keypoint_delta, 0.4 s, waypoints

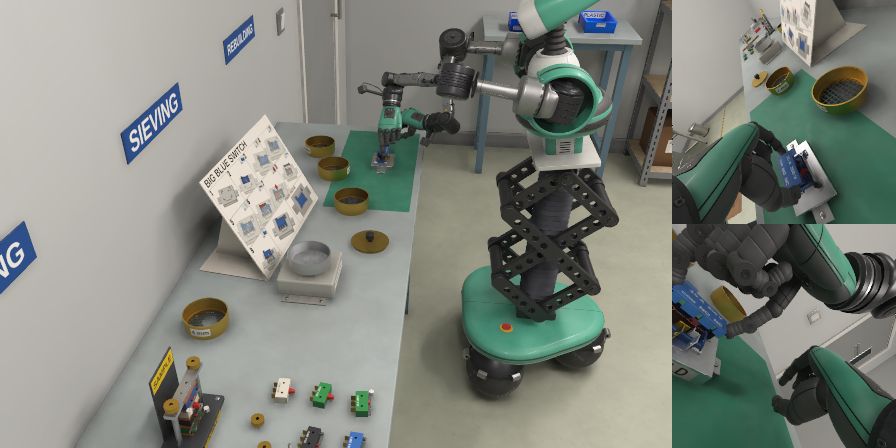R 197 900 2000, -33 75 57, -74 -58 34, 7, tips 15 32 124, 16 63 125, 6 44 74, -10 40 66, -21 39 59. L 138 894 1861, 0 100 1, 18 -1 98, 32, tips 14 -13 124, 14 -75 125, 6 -45 62, -10 -43 56, -22 -42 51. Base. Camera 953, -1 54 84, 100 2 0

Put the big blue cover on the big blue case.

R500500501503504498496499501i500500500m500500500r500500500l500500500 L498503502496501484502501513t501489499i501511498m500501501r500500500l501500501 B500500500
